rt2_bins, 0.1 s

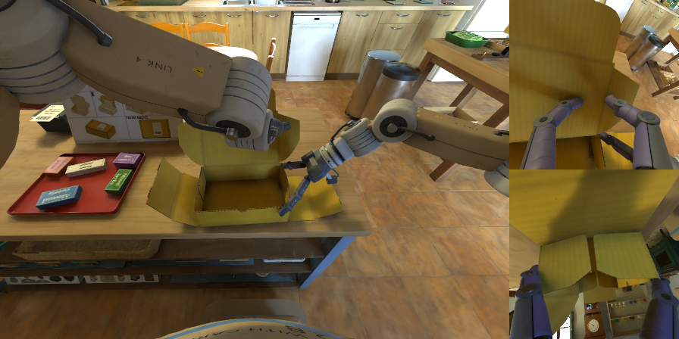R 419 -68 52, -9 73 -67, -99 2 16, 126, tips 0 -83 141, 0 88 139. L 530 -42 157, 76 -21 -61, 2 -94 34, 33, tips 0 25 146, 0 -24 146. Base. Head 0 48. Camera 102 -1 483, 67 0 -75, 0 -100 0

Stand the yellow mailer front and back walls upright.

0 128 128 128 128 128 128 0 128 129 129 128 128 128 117 129 131 128 128 128 186 128 128 128 128 128 128 128 128 128 128 128
